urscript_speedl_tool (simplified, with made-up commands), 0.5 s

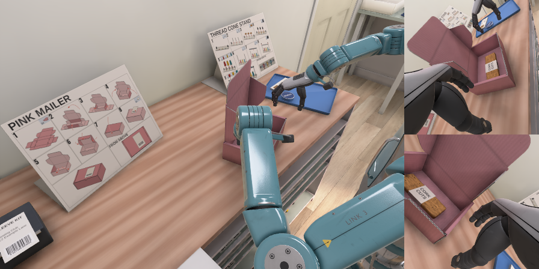R 321 581 840, 0 100 0, -93 0 37, 74, tips 15 2 124, 21 91 125, 4 91 125. L 121 545 553, 0 100 0, 1 0 -100, 73, tips 15 -3 124, 21 -90 125, 4 -90 125. Base. Camera 698, 0 65 76, 100 0 0

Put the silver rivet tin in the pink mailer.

right: speedl(in_tool([-0.219, -0.004, 0.011, 0.00, 0.00, -0.19]), a=5)
right: rq_move(58)
right: set_thumb([0.000, 0.000, 0.000])
right: set_index([0.000, 0.000, 0.000])
right: set_middle([0.000, 0.000, 0.000])
left: speedl(in_tool([0.000, 0.000, 0.000, 0.00, 0.00, 0.00]), a=5)
left: rq_move(63)
left: set_thumb([0.000, 0.000, 0.000])
left: set_index([0.000, 0.000, 0.000])
left: set_middle([0.000, 0.000, 0.000])
set_base([0.000, 0.000, 0.000])
